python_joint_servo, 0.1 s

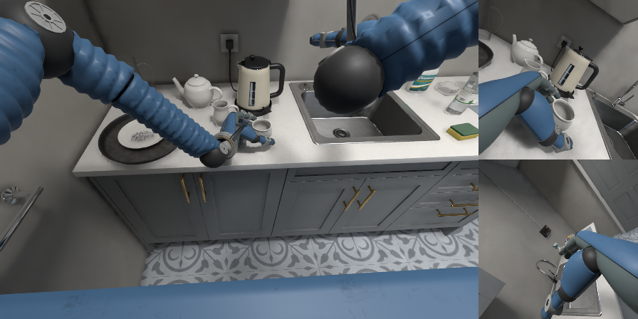R joints 141 27 45 141 55 108 42, 627 -310 423, 97 -3 -24, -3 -100 0, 154, tips 26 -17 196, 37 167 199, 7 168 200, -22 168 194. L joints 101 3 36 96 -1 53 31, 776 -123 39, 37 -78 -50, -91 -42 0, 119, tips 27 -2 198, 42 -147 200, 11 -147 200, -18 -64 106. Torso joints 350. Camera 101 -7 603, 68 -4 -73, -5 -100 0
right.servo_j([2.453, 0.478, 0.778, 2.461, 0.966, 1.893, 0.737])
right.gripper.move(0.154)
right.move_thumb(0.026, -0.017, 0.196)
right.move_index(0.037, 0.167, 0.199)
right.move_middle(0.007, 0.168, 0.200)
right.move_ring(-0.022, 0.168, 0.194)
left.servo_j([1.754, 0.053, 0.633, 1.673, -0.014, 0.928, 0.540])
left.gripper.move(0.119)
left.move_thumb(0.027, -0.002, 0.198)
left.move_index(0.042, -0.147, 0.200)
left.move_middle(0.011, -0.147, 0.200)
left.move_ring(-0.018, -0.064, 0.106)
torso.move(0.350)

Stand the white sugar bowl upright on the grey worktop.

right.servo_j([2.453, 0.477, 0.779, 2.462, 0.967, 1.894, 0.737])
left.servo_j([1.806, 0.087, 0.632, 1.743, -0.010, 0.936, 0.537])
left.gripper.move(0.120)
left.move_thumb(0.027, -0.001, 0.198)
left.move_index(0.042, -0.147, 0.199)
left.move_ring(-0.018, -0.065, 0.106)
